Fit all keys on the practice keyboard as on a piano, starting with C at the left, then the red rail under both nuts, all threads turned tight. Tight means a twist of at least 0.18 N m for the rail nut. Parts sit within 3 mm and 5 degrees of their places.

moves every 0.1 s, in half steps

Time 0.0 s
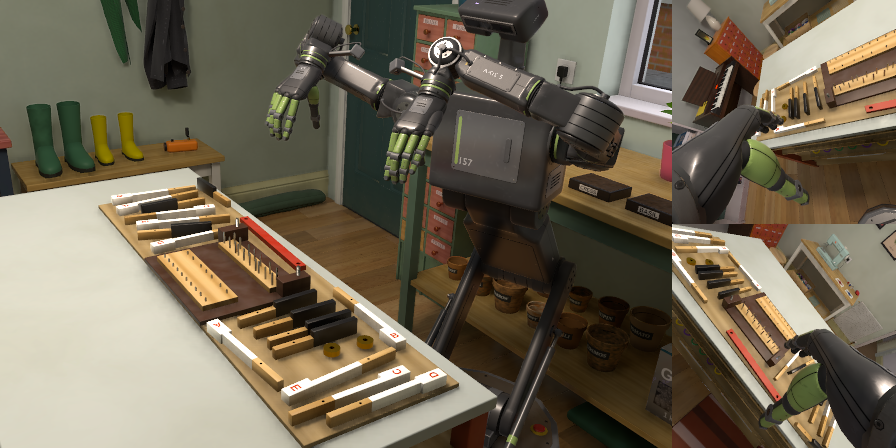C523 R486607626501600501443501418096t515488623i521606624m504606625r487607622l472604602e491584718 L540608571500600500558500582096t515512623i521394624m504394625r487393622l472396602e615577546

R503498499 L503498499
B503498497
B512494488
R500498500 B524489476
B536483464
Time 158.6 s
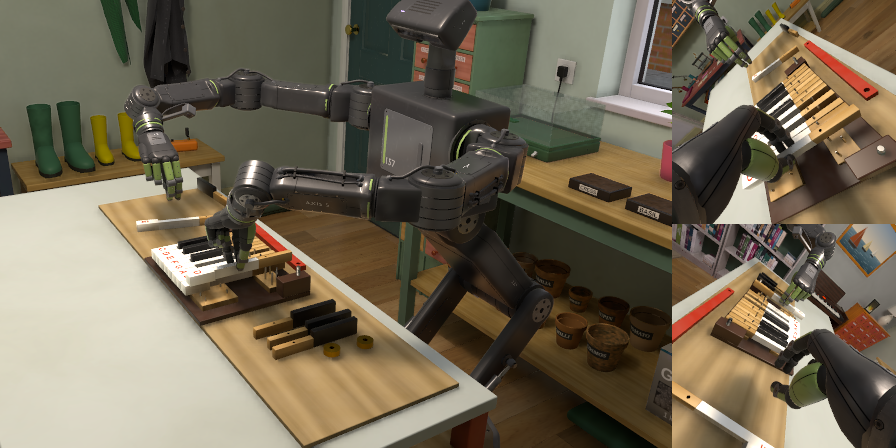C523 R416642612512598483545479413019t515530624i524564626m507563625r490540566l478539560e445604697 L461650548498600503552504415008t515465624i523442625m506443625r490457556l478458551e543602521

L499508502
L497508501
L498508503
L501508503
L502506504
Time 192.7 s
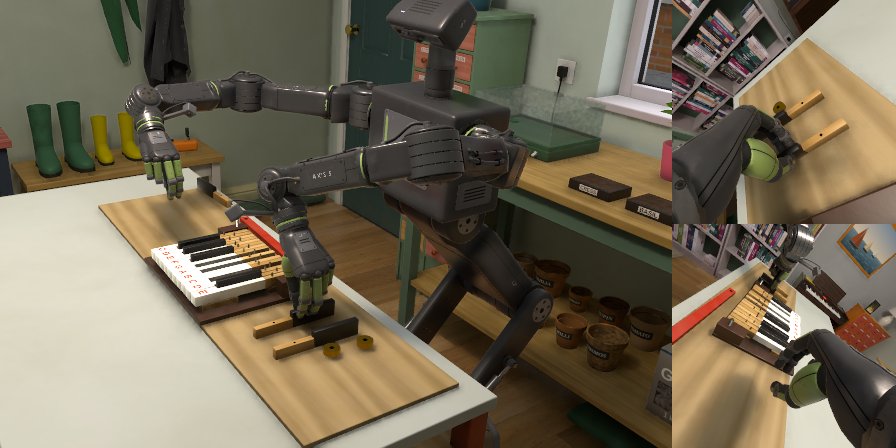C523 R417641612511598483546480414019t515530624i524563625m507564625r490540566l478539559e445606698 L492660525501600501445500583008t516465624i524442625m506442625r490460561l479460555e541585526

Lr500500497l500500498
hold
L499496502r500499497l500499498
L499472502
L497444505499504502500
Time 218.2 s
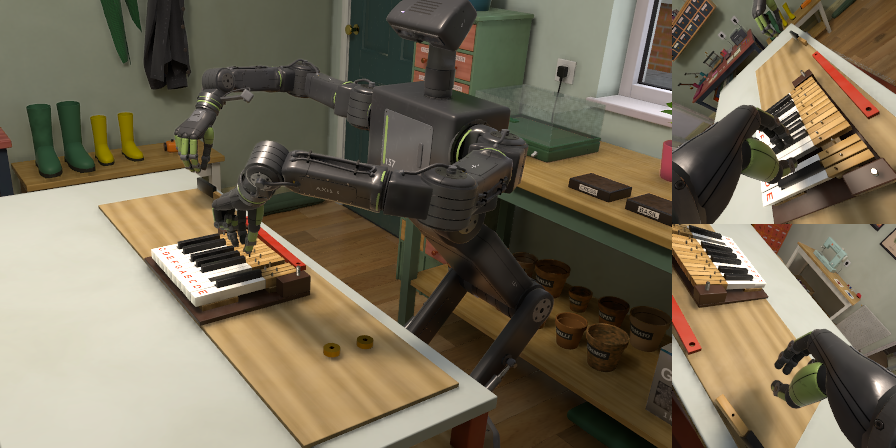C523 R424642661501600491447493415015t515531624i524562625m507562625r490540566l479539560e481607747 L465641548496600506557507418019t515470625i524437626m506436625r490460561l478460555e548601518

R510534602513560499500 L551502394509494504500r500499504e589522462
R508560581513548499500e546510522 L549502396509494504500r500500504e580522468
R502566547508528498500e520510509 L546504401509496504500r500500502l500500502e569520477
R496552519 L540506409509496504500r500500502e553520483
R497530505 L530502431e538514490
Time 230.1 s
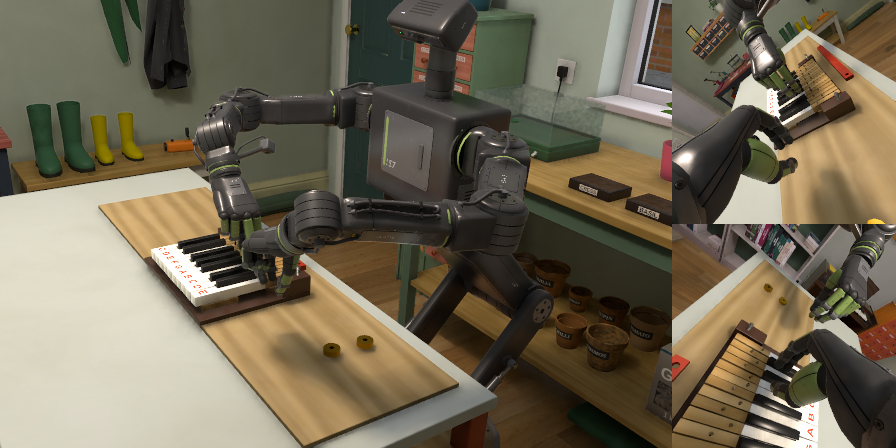C523 R464646558501600498544498410019t516530624i524563626m507565626r490542557l478542552e446606657 L481641514490598517561520423019t515470625i524436626m506436625r490459566l479461560e565605511

R509484589499570497500t499499500m499499499r500497505l501497505
R511496590499572497500r500499506l501499505
R512502588501572498500l500500503
R513502587502574497500t500498500i500502500m500502500r500501503l500500503
R512502586502576497500t500496500i500504500m500504500r500500502
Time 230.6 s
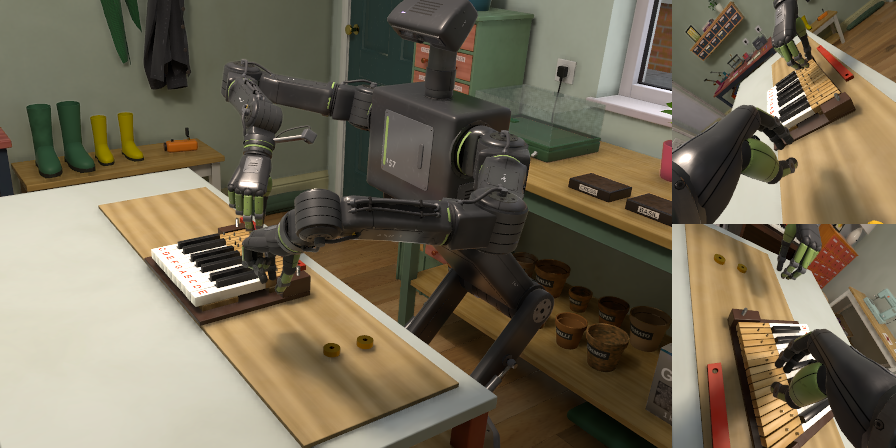C523 R468645581501600498478498402021t515529624i524565626m506565625r490541564l478540558e444595682 L481641514490598517561520423019t515470625i524436626m506436625r490459566l479461560e565605511

R510502589501576498500t500496500i500504500r500500502e507464486
R510502592503578499500e505462472
R509504593503578499500e504464455
R507530582503572499500e498484436
R504562568503560499500e494504421
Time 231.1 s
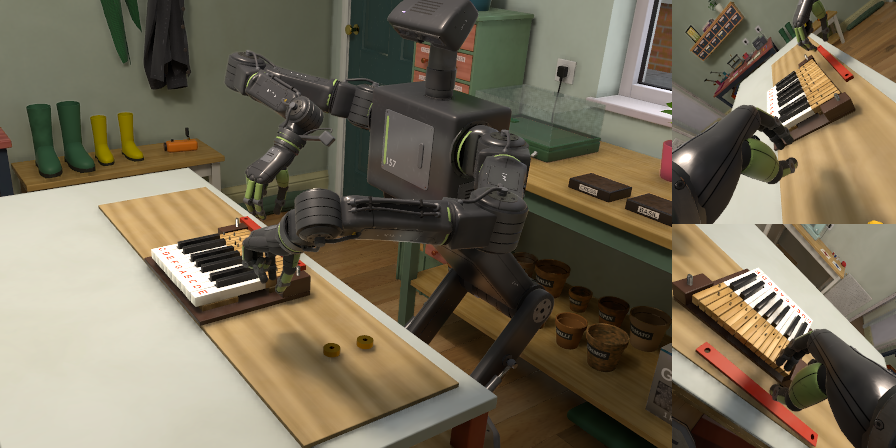C523 R471648604500600499421499438027t515526624i524568626m506568625r490540566l478539559e445591689 L481641514490598517561520423019t515470625i524436626m506436625r490459566l479461560e565605511

R501572544503538499500
R497560522503518499500
R496538509503506499500
hold
R498506503
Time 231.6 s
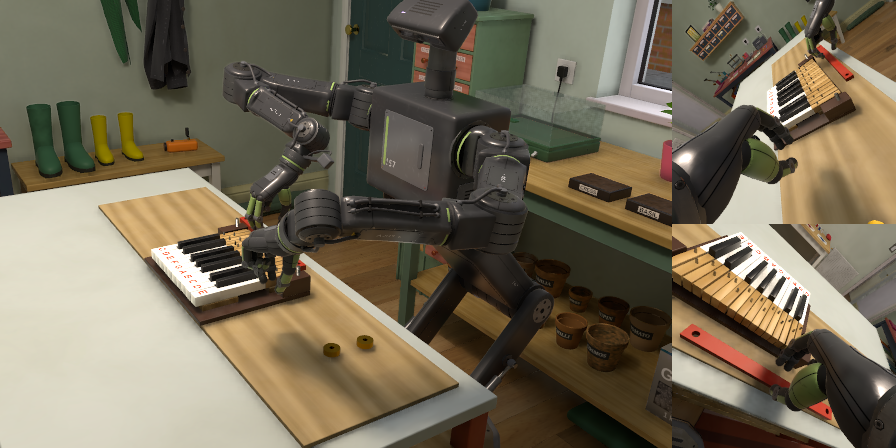C523 R472659608500600500414500449027t515526624i524568626m506568625r490540566l478539559e444597686 L481641514490598517561520423019t515470625i524436626m506436625r490459566l479461560e565605511

hold
hold
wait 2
R495502504
R493502503
R493504503
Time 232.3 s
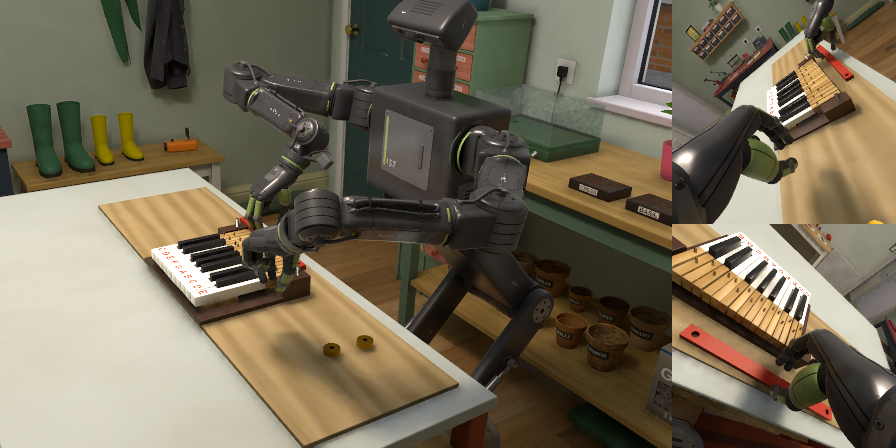C523 R471659608500600500414500449027t515526624i524568626m506568625r490540566l478539559e444597686 L481641514490598517561520423019t515470625i524436626m506436625r490459566l479461560e565605511

hold
hold
R497512505
R495524507
R494528505
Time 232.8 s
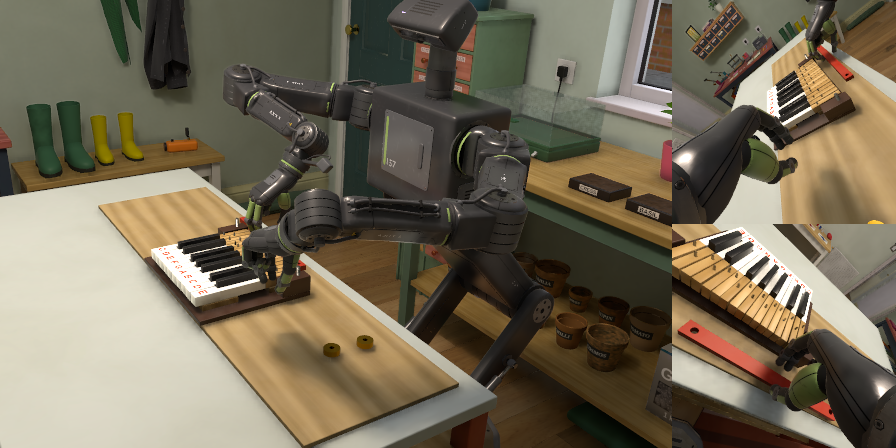C523 R471662608500600501414500449027t515526624i524568626m506568625r490540566l478539559e443599686 L481641514490598517561520423019t515470625i524436626m506436625r490459566l479461560e565605511

R495528504
R498524503
R498518503
R496512502
hold
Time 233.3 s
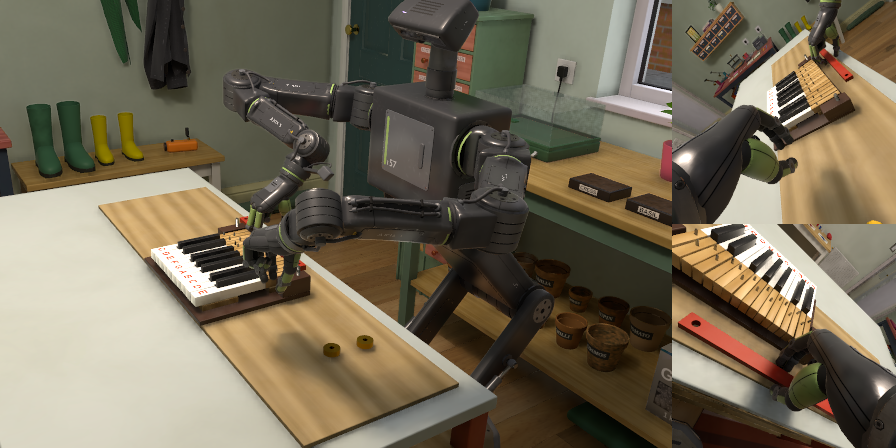C523 R471665608499600500414499449026t515526624i524568626m506566625r490540566l478539559e443601685 L481641514490598517561520423019t515470625i524436626m506436625r490459566l479461560e565605511

Rm500503501
Rt500506500i500494500m500496501
Rm500496500
R493504503t500506500i500494500m500494500
Rt500500499i500494500m500499500
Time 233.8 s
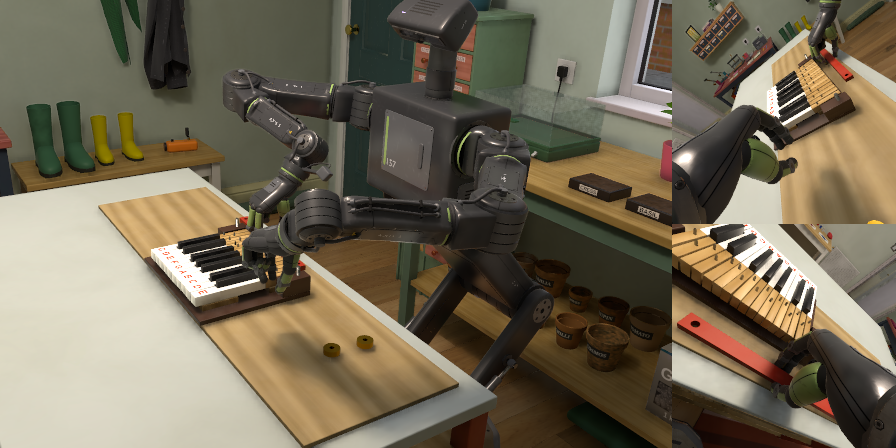C523 R471665608499600500414500449019t515528625i524563626m506562626r490540566l478539559e443601685 L481641514490598517561520423019t515470625i524436626m506436625r490459566l479461560e565605511

Rt501507498i500497499m500497499
Rt501516495i499494497m500494497r500500498l501500498
Rt502525492i498490496m500490495r500500497
Rt503526491i498489496m499489495r500500497l501500497
Rr500500497
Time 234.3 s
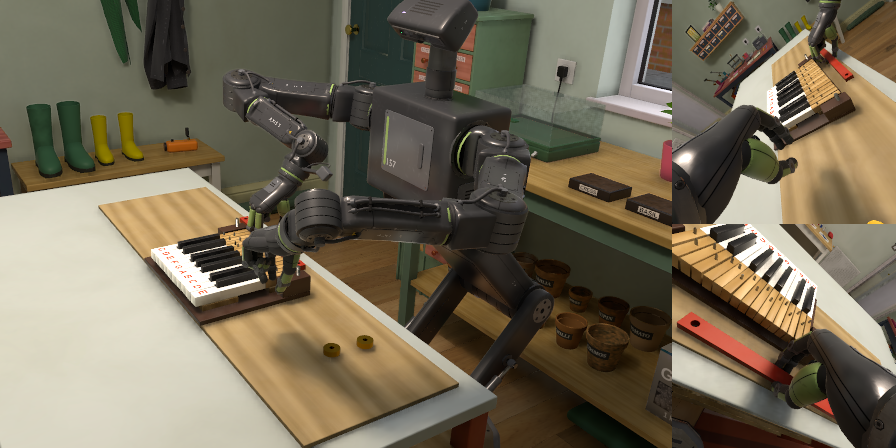C523 R471665608500600500414500449016t515530624i524561625m506562625r490540563l479539556e443601685 L481641514490598517561520423019t515470625i524436626m506436625r490459566l479461560e565605511

Rr500500497l501500498
Rr500500497l500500498
Rr500500497l500500498
hold
Rr500501497l500501498
hold
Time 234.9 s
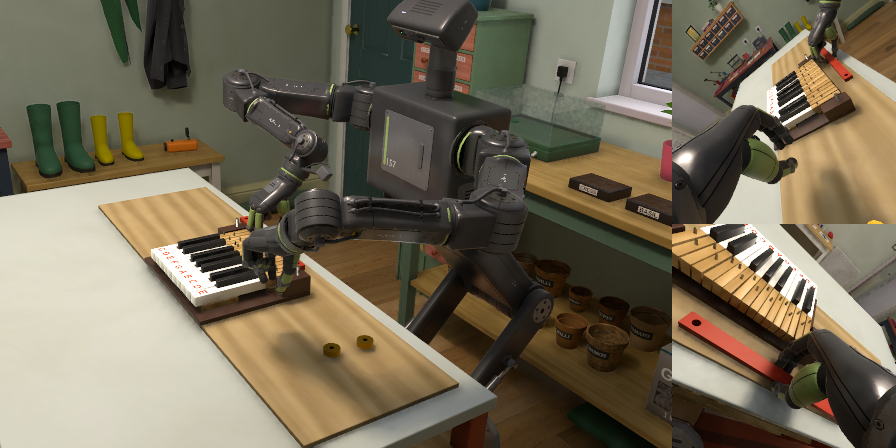C523 R471665608500600501414500449016t515530624i524561625m506562625r490540559l479540553e443601685 L481641514490598517561520423019t515470625i524436626m506436625r490459566l479461560e565605511

R495500504
R495478504r500501499l500501499e502472443
R497448501e503452446
R499414487e507432440
R500398468t502524491r499501499l500501499
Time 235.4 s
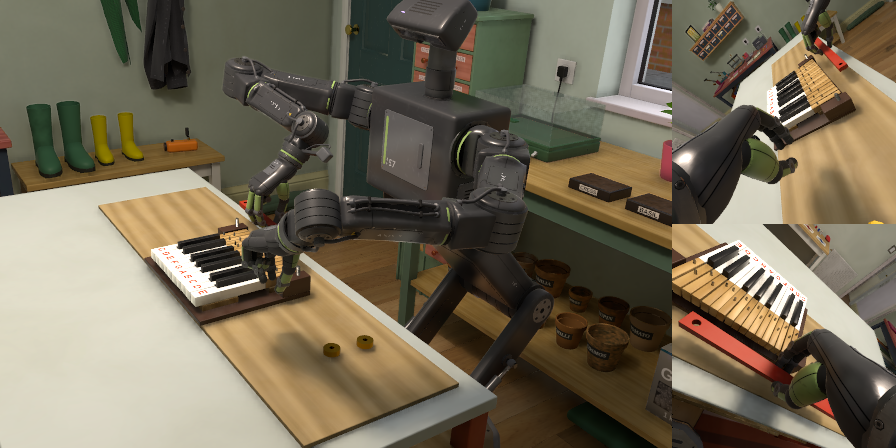C523 R471652606500600500414500449016t515531624i524562625m506562625r490542557l478541551e444594685 L481641514490598517561520423019t515470625i524436626m506436625r490459566l479461560e565605511

R500414432501496503500
R502444402501494506500
R501478389501494506500
R500504398499494504500
R500526437e526498392
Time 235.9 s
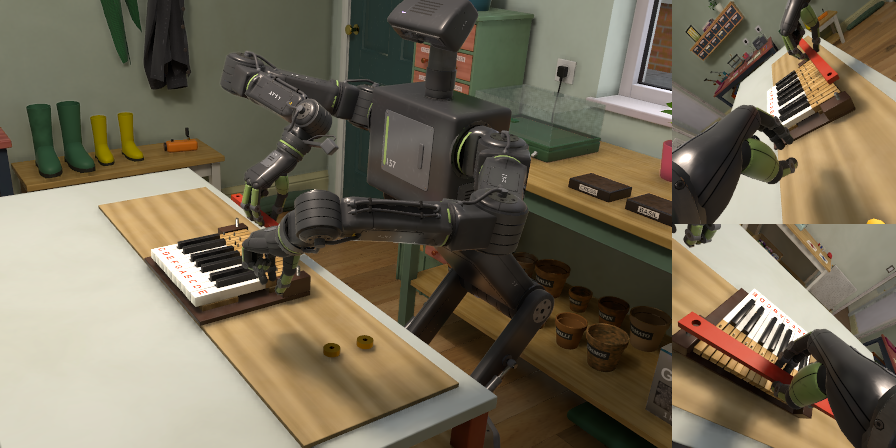C523 R471642582496600501416497445016t515531624i524562625m506562625r489542556l478542551e447587664 L481641514490598517561520423019t515470625i524436626m506436625r490459566l479461560e565605511

R499536477
R497524498
hold
hold
R498504503
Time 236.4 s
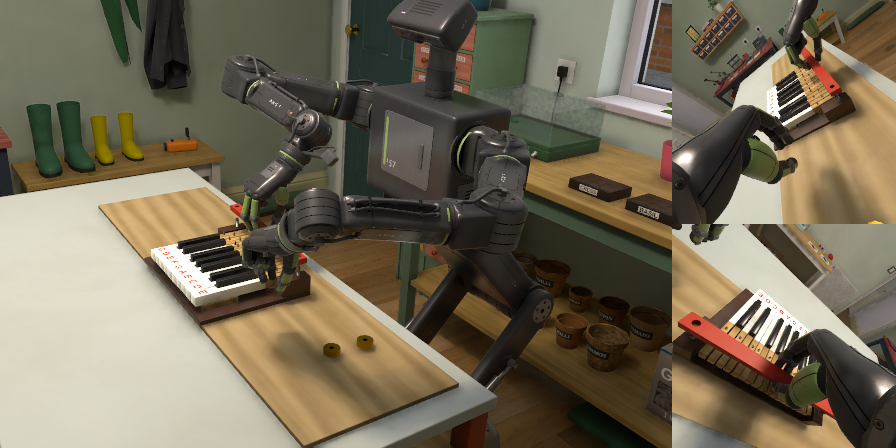C523 R471646578495600501417497445016t515531624i524562625m506562625r489542556l478542551e447588660 L481641514490598517561520423019t515470625i524436626m506436625r490459566l479461560e565605511

hold
R498502503
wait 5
R498506503501498498500
R498512503
R498512503503500499500
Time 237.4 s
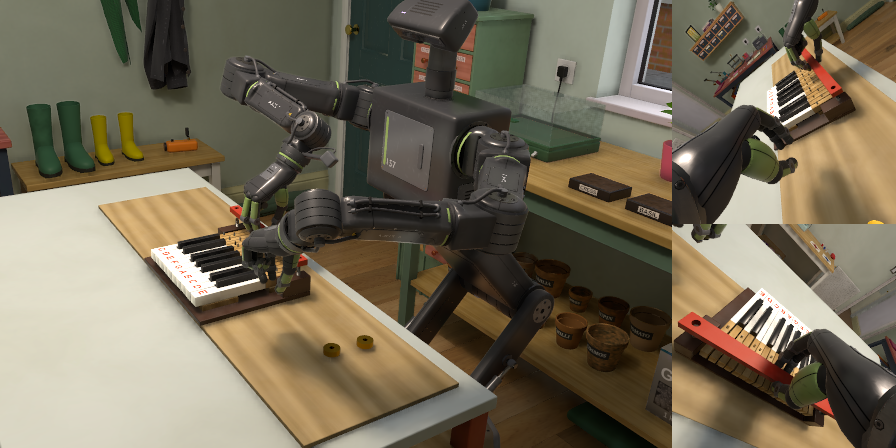C523 R471648578496600501417498444016t515531624i524562625m506562625r489542556l478542551e447589660 L481641514490598517561520423019t515470625i524436626m506436625r490459566l479461560e565606511

hold
R499504502502500501500
R499506502503500502500
R498508503503500502500
R498508503503500502500
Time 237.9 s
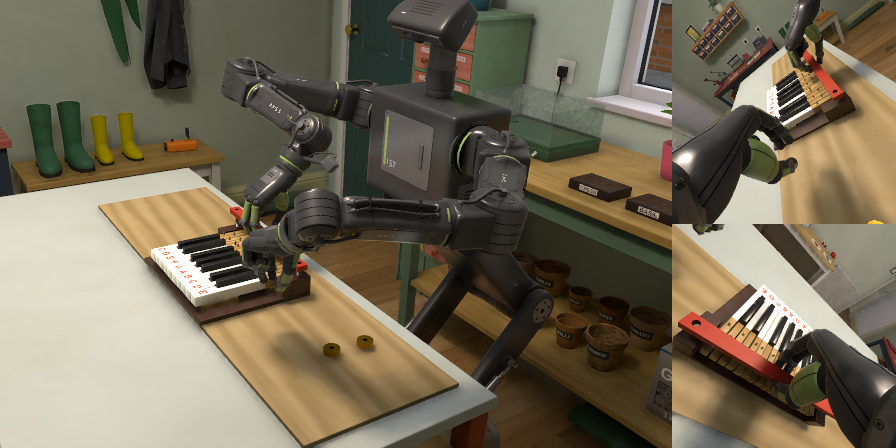C523 R471649578495600504417498444016t515531624i524562625m506562625r489542556l478542551e448589658 L481641514490598517561520423019t515470625i524436626m506436625r490459566l479461560e565605511

hold
R499502504502500501500
hold
R498500503
hold
hold
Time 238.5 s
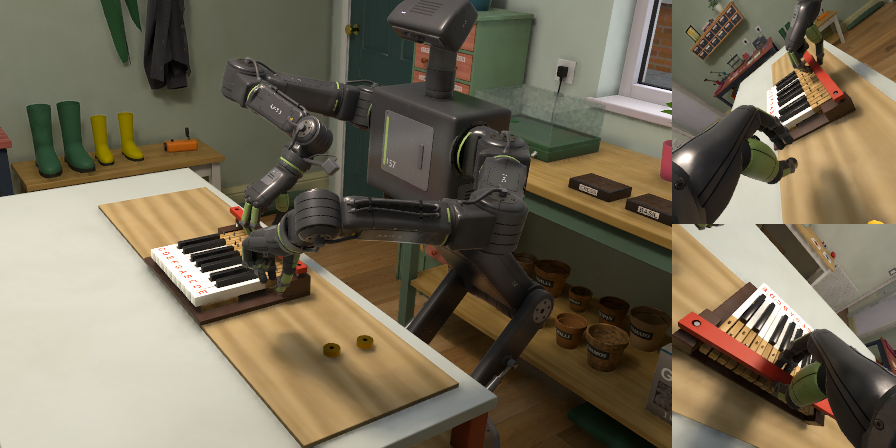C523 R471649578494600506417498444016t515531624i524562625m506562625r489542556l478542551e448589657 L481641514490598517561520423019t515470625i524436626m506436625r490459566l479461560e565605511

R498504503496500499500
R498508503494500498500
R497508505495500497500
R497506505
R498504503497500498500
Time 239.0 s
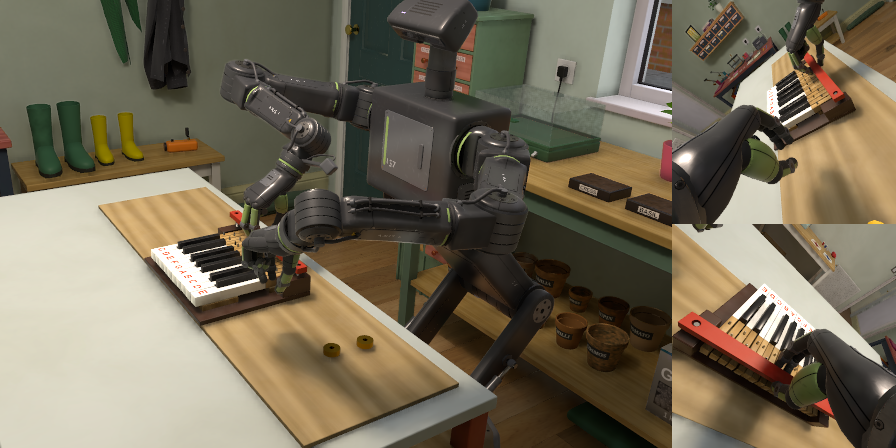C523 R471651578496600502417498444016t515531624i524562625m506562625r489542556l478542551e447590659 L481641514490598517561520423019t515470625i524436626m506436625r490459566l479461560e565605511

R498506503
R497506505497502498500
R498508506495500497500
hold
hold
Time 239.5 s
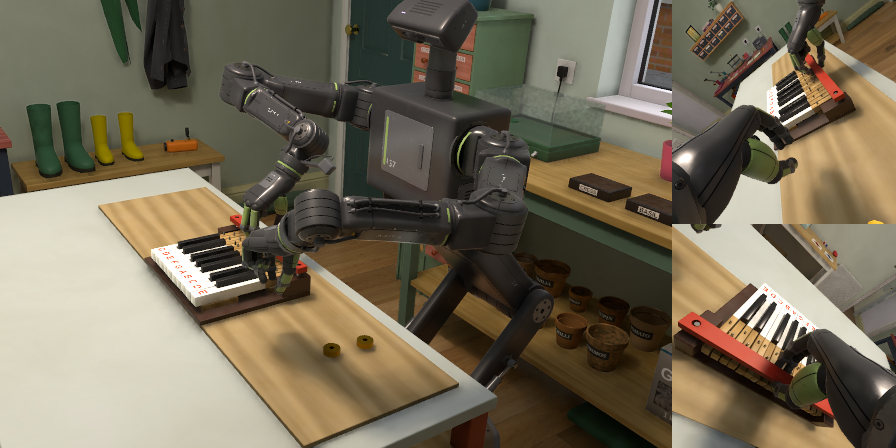C523 R471652578498600499417498444016t515531624i524562625m506562625r489542556l478542551e446592660 L481641514490598517561520423019t515470625i524436626m506436625r490459566l479461560e565606511

hold
R498506503
R496512502502502501500
R496514502
R498510503
R499508504
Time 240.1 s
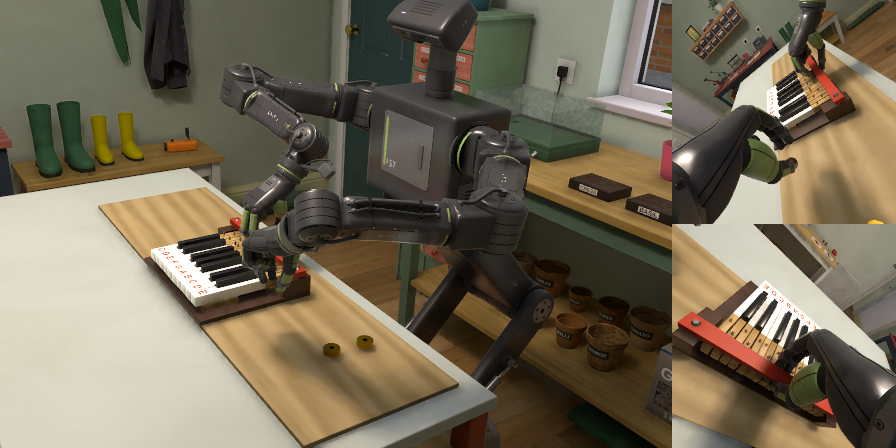C523 R471654578498600500416498445016t515531624i524562625m506562625r489542556l478542551e446593659 L481641514490598517561520423019t515470625i524436626m506436625r490459566l479461560e565606511

hold
hold
R498502503
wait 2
Rt501512496i499494498m500494497 L524500493495492497500
Rt500499500i500499500m500499500 L552502480491484492500t500505500i500495500m500495500
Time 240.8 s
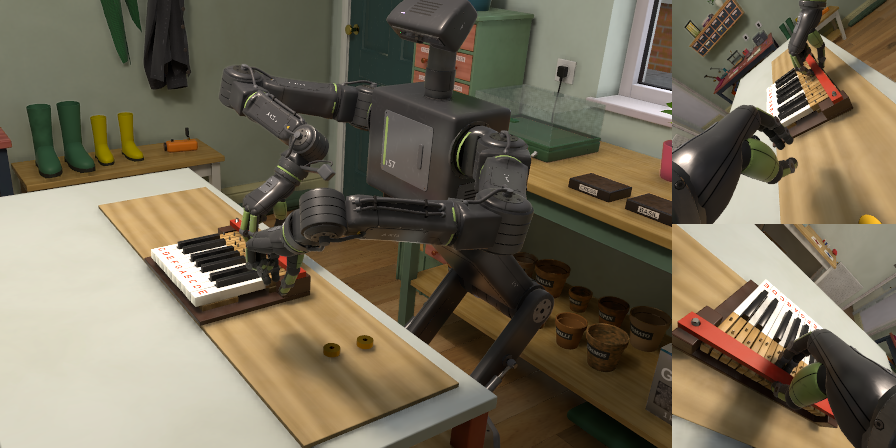C523 R471654578498600500416498445016t515530624i524562625m506562625r489542556l478542551e446593659 L482641513490598515563518424019t515470625i524436626m506436625r490459566l479461560e567605511

R499500504t500498500i500502500m500502500 L584506463485476487500t500509500i500491500m500491500
R499494504t500497500i500505500m500504500 L601516455481470485500
R498474503i500504500 L589546462485474487500e607506500
R494454505500496500500t500501500i500501500m500501500 L563576475490482490500
R470446519498482499500t500498500i500503500m500504500r500498503l500500502 L532576488493490493500
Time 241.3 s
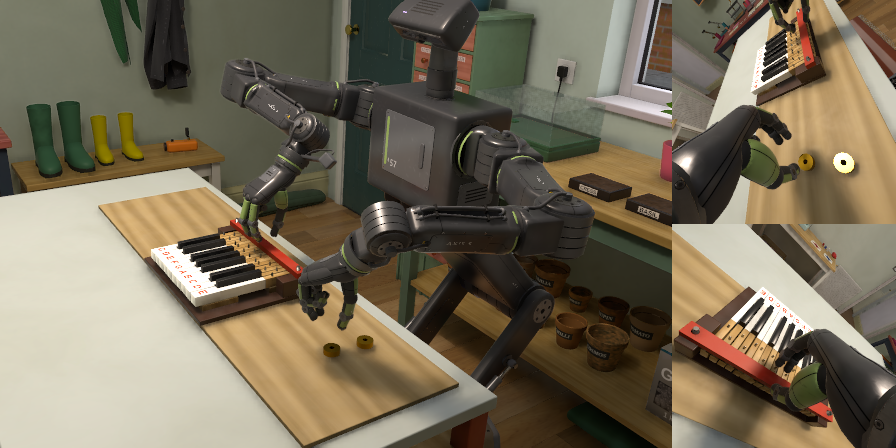C523 R471649578497600500417498444024t514527624i524566625m506565625r489542556l478542551e447590661 L505650502499600501579502439037t515479625i524428626m506427625r490459566l479461560e590605509

R447452534495464497500r500498506l501498505 L511556498
R425470550493448495500r500500505l501497506e491500588 L501528503
R413490557492438497500r500500503l500499503e496516599
R415500553492438497500r500500502l500500502e502520582
R422504551493440500500t501499500r500500502l500500502
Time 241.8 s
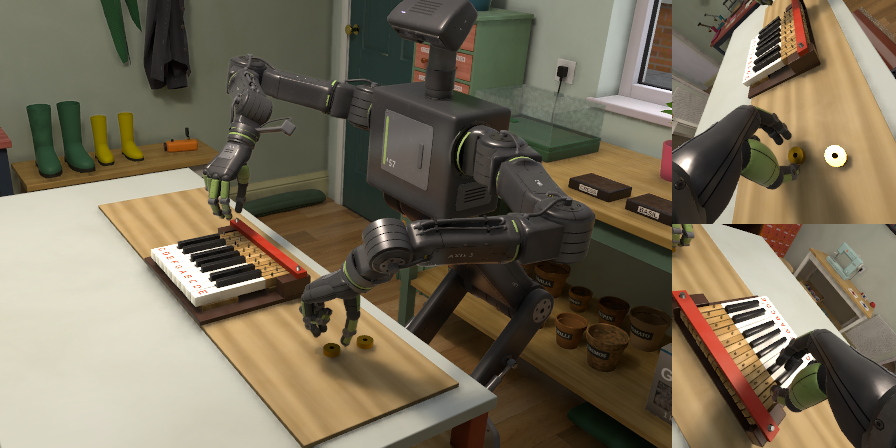C523 R451642591503600494455496411029t514525624i524569625m506569625r490541563l478540557e445594694 L506658502501600500580499440037t515479625i524428626m506427625r490459566l479461560e592608509

R427504547493442500500
R429504544493446500500r500500502
R429504544492446502500r500500502l501500501
R427504547490444500500e491546484
R425504550490442500500r500500501e488552468
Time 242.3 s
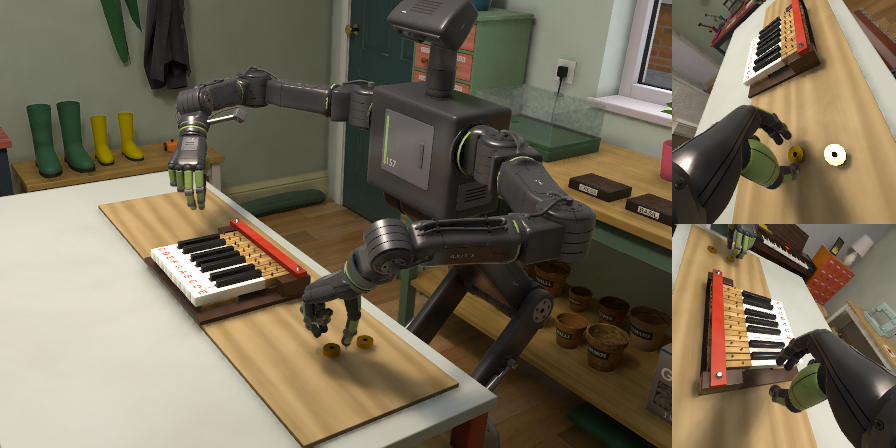C523 R432641602508599488504487401030t515524624i524569625m506569625r490541565l479540559e448605707 L506658501500600500580500440037t515479625i524428626m506427625r490459566l479461560e592607509

R422506551489440502500l500499501
R423504549488442504500 L499502504
R437502539491452503500
R455504530493466503500
R474502516496480502500
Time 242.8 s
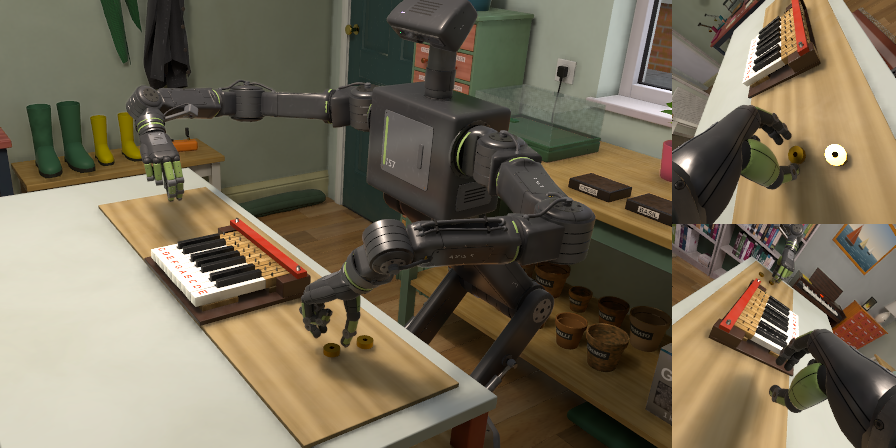C523 R417642611512598482543479412030t515524624i524569625m506569625r490541566l478539560e445612697 L506658501500600500580499440037t515479625i524428626m506427625r490459566l479461560e592608509

R489502509
hold
hold
hold
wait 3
R497504501 L501498506
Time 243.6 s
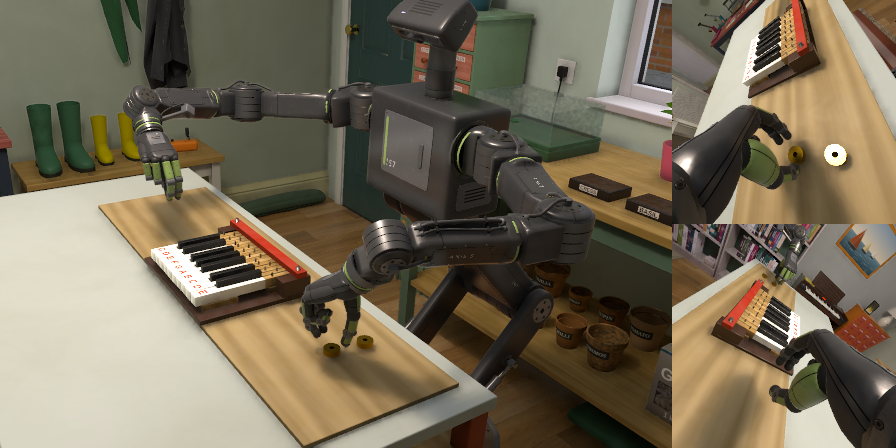C523 R416642612512598482546479414030t515524624i524569625m506569625r490541566l478539560e445612696 L506658501501600500580499440037t515479625i524428626m506427625r490459566l479461560e592608509

hold
hold
hold
L499512504
L498522506
L499528504
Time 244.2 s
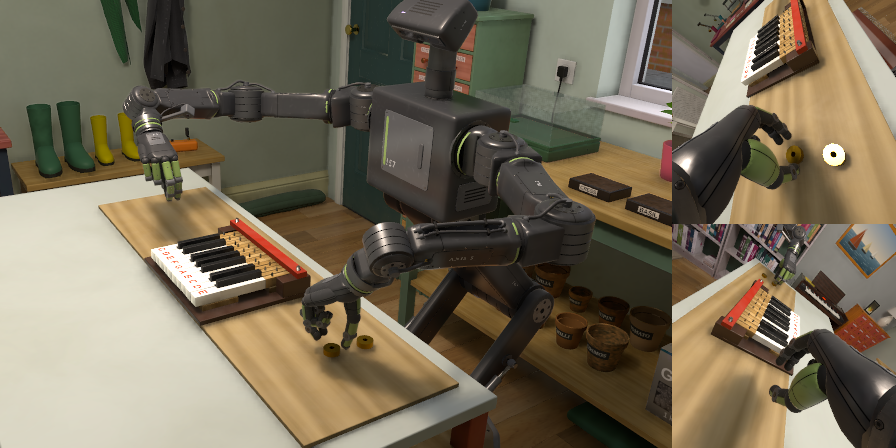C523 R416642612512598482546479414030t515524624i524569625m506569625r490541566l478539560e445612696 L506660502501600500580499440037t515479625i524428626m506427625r490459566l479461560e592608509

L499526504
L499520504
L499514504
hold
hold
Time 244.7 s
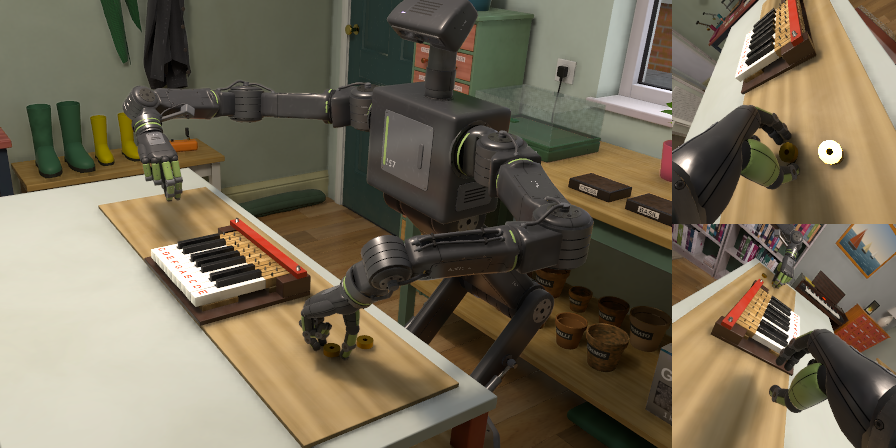C523 R416642612512598482546479414030t515524624i524569625m506569625r490541566l478539560e445612696 L506664501501600500580499440037t515479625i524428626m506427625r490459566l479461560e591610509

Lt500493500i500506500m500505500
hold
Lt500493500i500506500m500505500
Lt500494500i500506500m500505500
Lt500499500i500502500m500505500
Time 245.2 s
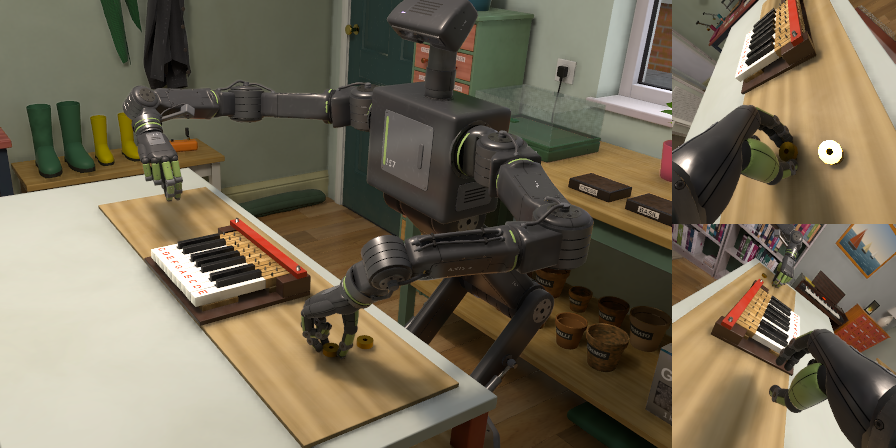C523 R416642612512598482546479414030t515524624i524569625m506569625r490541566l478539560e445612696 L506664501500600500580499440025t515473625i524433626m506433625r490459566l479461560e592610509

Lm500503500
Lt501491498i499505499m500502499r500500499l500500499
Lt501484496i499508498m500504498r500500497l501500497
hold
Li499509498m500506498r500500497l501499497
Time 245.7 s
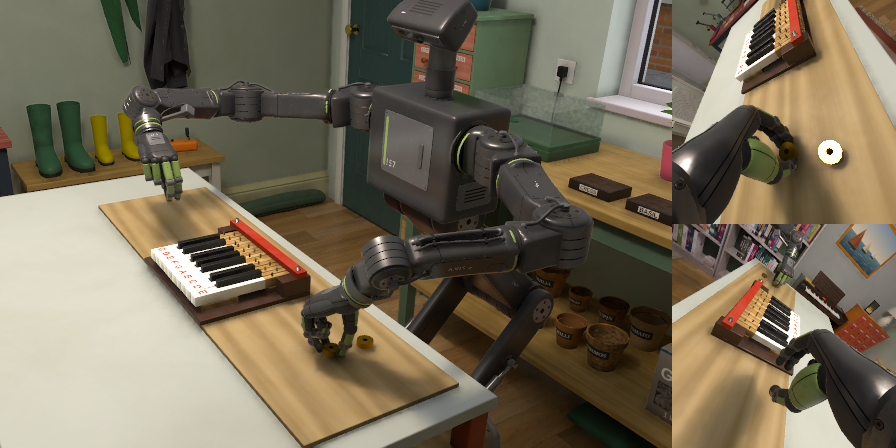C523 R416642612512598482546479414030t515524624i524569625m506569625r490541566l478539560e445612696 L506664501500600500580500440022t515471625i524435626m506435625r490460564l479461557e592610509

Lr500500497l501500497
Lt502486496l500500498
Lr500500497l500500498
hold
Lr500499497l500499498
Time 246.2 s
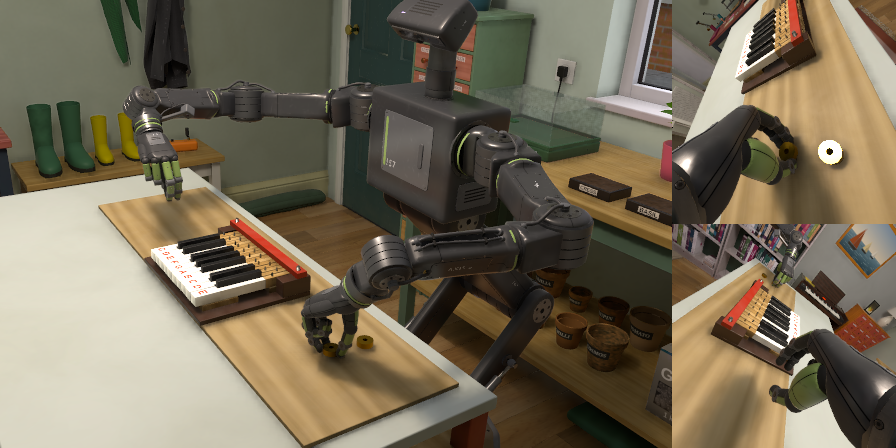C523 R416642612512598482546479414030t515524624i524569625m506569625r490541566l478539560e445612696 L506664501500600500580500440021t515471625i524435626m506435625r491460559l479460554e592610509

R497502505 L499496504
R488502518497500498500 L499474504
R477502533493500495500 L497446508i498509497r499499498l500499498e514482500
R477502537492500494500 L489414527500496500500
R480502532493500495500 L477396547500494500500t503485496r499499499
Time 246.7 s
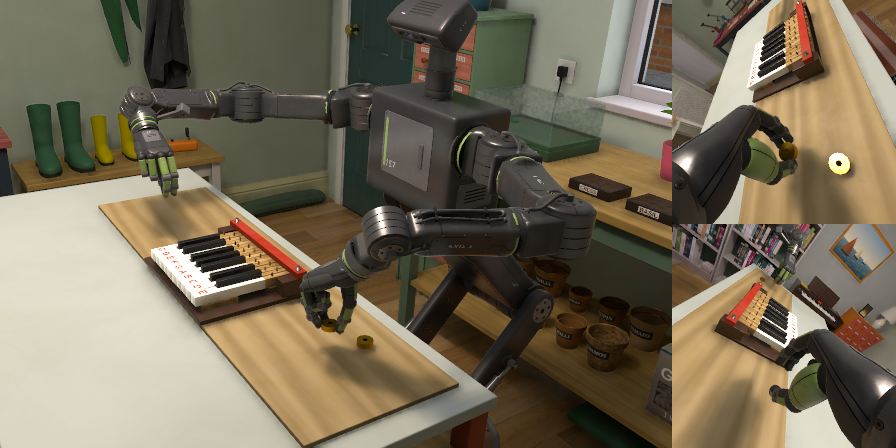C523 R413642617515597478545474415030t515524624i524569625m506569625r490541566l478539560e445613697 L505654503500600500581500441021t515471625i524435626m506435625r490458556l478459551e592606509

R486504520 L463412576500492500500t503483495i498510497m500507497r500499499
L448444600501488498500t503482495i498511497m500508497
L441476615501486498500t502481494e486488500
L439492618500486500500e476488500
L439500621500486500500e470490501
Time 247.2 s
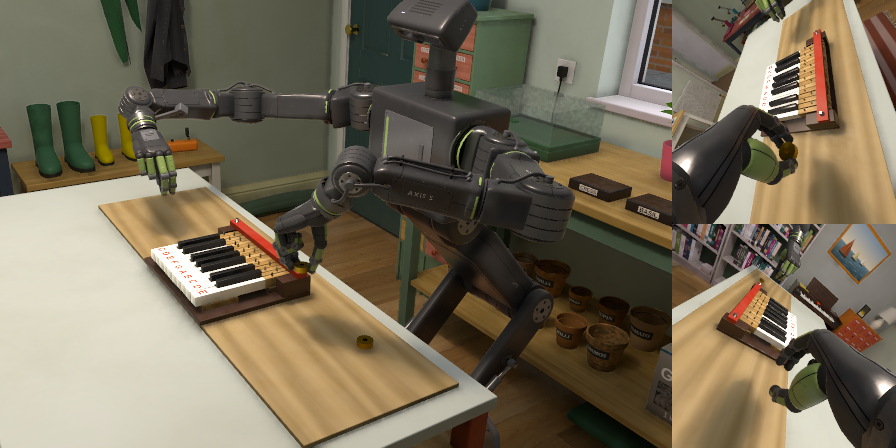C523 R412642619515596477545473415030t515524624i524569625m506569625r490541566l478539560e445614698 L492640529501600500587499450021t515471625i524435626m506435625r490457556l478459551e582599509

L440502624500486500500
L440502624502486501500
L438500622502486501500
L439502621500486500500t502483495m499507497e440484517
L439502621500486500500t502481494i498512496m499508497e437476525
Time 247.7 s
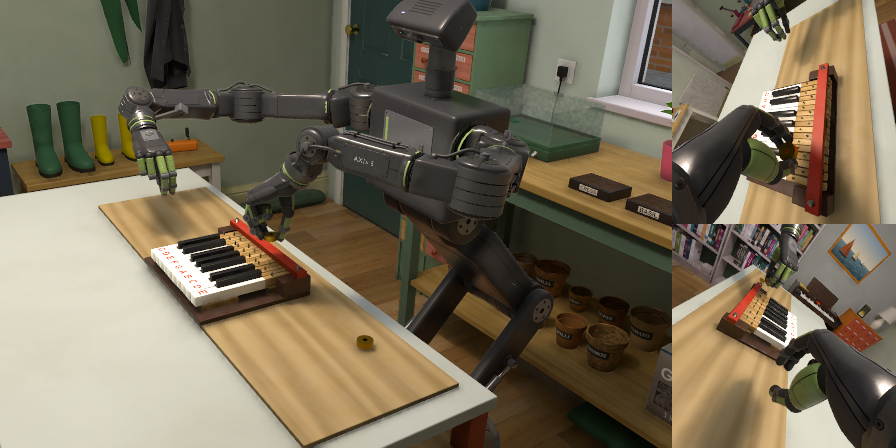C523 R412642619515596477545473415030t515524624i524569625m506569625r490541566l478539560e445613698 L476640561501600499592499462021t515471625i524435626m506435625r490457556l478459551e558593515

L439500621502486501500
L441500622502484501500
L439500621499484502500
L440502619499486502500e438486552
L443508611502488501500e444494554
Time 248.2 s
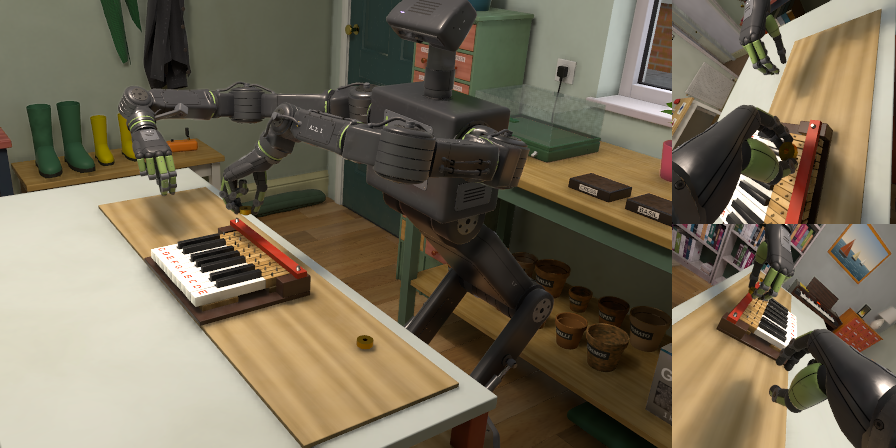C523 R411642619515596477545473415030t515524624i524569625m506569625r490541566l478539560e445613698 L460640593501600500597499474021t515471625i524435626m505436625r490457556l478459551e530587534

L452516595500488500500e457502546
L470530562e484508516
L486538527
L495526507
hold
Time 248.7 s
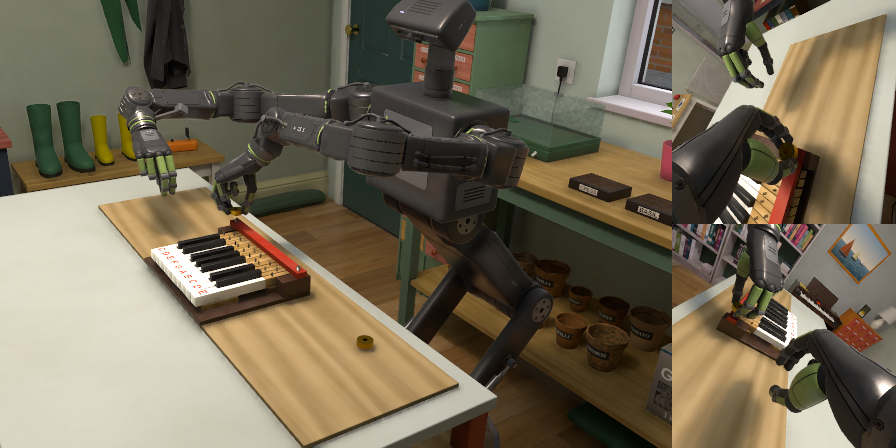C523 R412642619515596477545473415030t515524624i524569625m506569625r490541566l478539560e445613698 L453647607501600500598499480021t515471625i524435626m505436625r490457556l478459551e520590545

L499502502
hold
hold
hold
hold
L497502501
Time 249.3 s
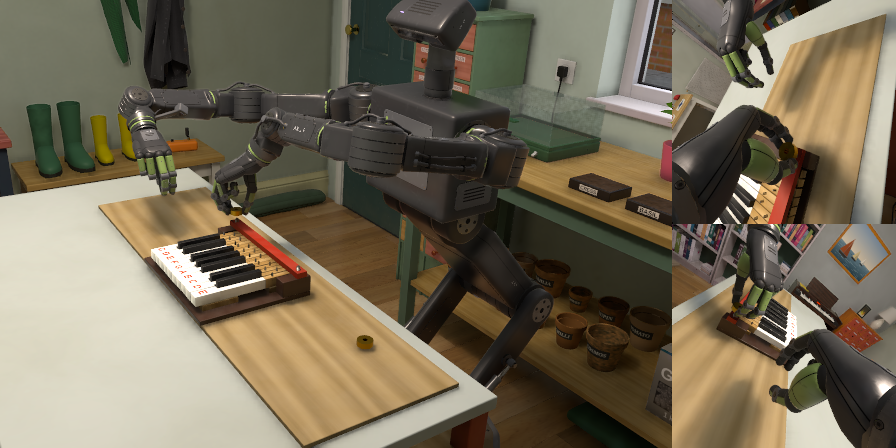C523 R412642619515596477545473415030t515524624i524569625m506569625r490541566l478539560e445613698 L453647607501600500598499480021t515471625i524435626m505436625r490457556l478459551e520590545

L496502499500498500500
hold
hold
hold
L502506504499502502500t501482494
L502510504
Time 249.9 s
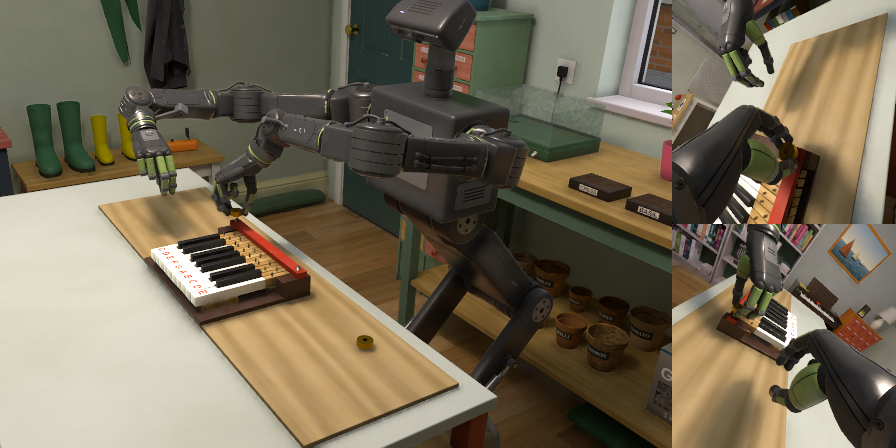C523 R412642619515596477545473415030t515524624i524569625m506569625r490541566l478539560e445613698 L453648607500600500598499480021t515471624i524435626m505436625r490457556l478459551e520590545

L501512503
L499512502
hold
L497506501
L499504502
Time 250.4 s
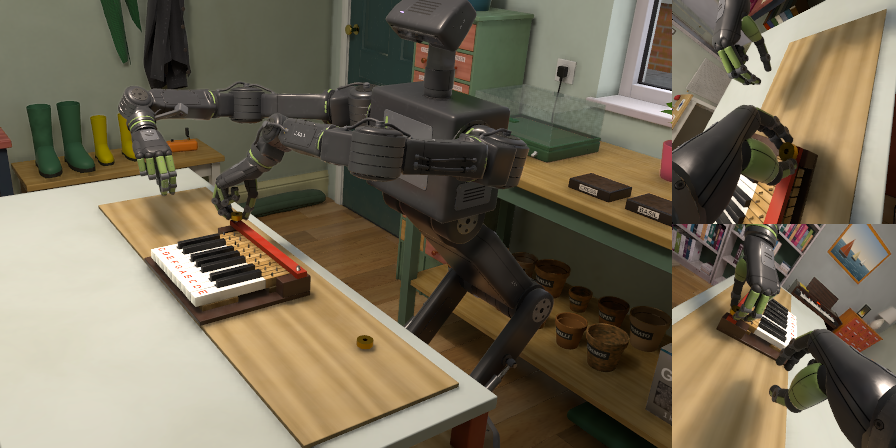C523 R411642619515596477545473415030t515524624i524569625m506569625r490541566l478539560e445613698 L454649607500600500598500480021t515471624i524435626m505436625r490457556l478459551e520591545

L502502501
L501502503
L499502504
L497502505
hold
L496502502
L497502501
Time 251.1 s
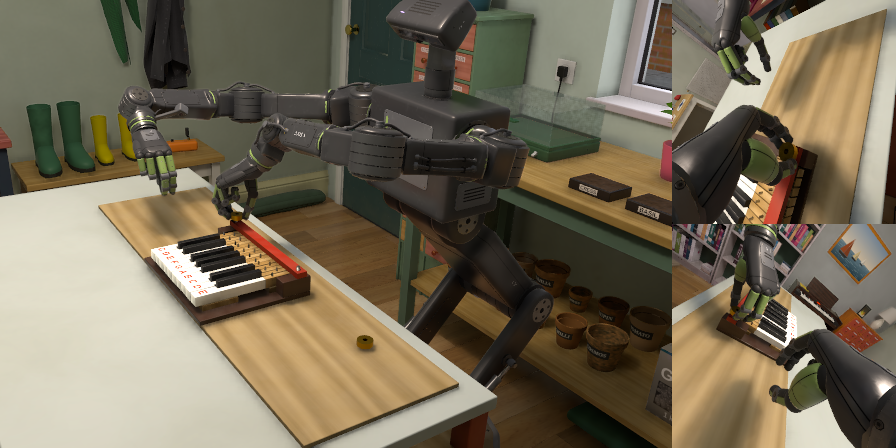C523 R412642619515596477545473415030t515524624i524569625m506569625r490541566l478539560e445613698 L454649607500600500598500480021t514471624i524435626m505436625r490457556l478459551e520591545

L499502502
hold
hold
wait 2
L499500502500534500500
L499500502501568498500
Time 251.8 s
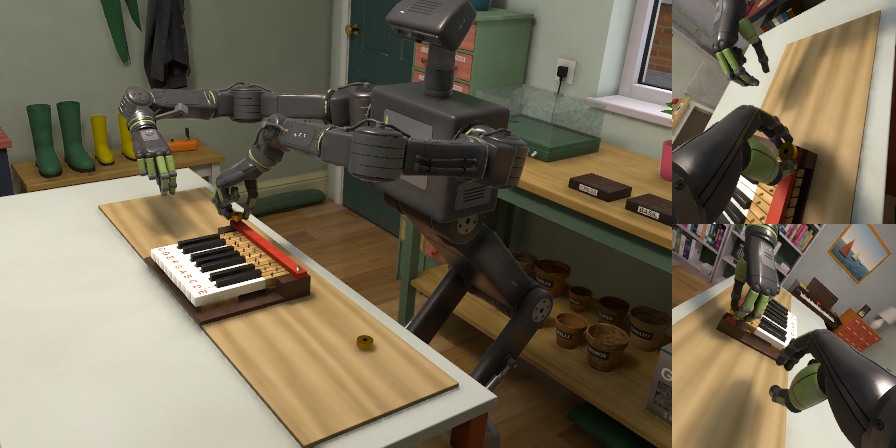C523 R411642619515596477545473415030t515524624i524569625m506569625r490541566l478539560e445613698 L454649607501600500596499471021t514471624i524435626m505436625r490457556l478459551e520592543

L499500502501580498500
L499502502500578500500
L498502503500580500500
L499502502500584500500
L499502502500578500500t501488497i499508498m501504498
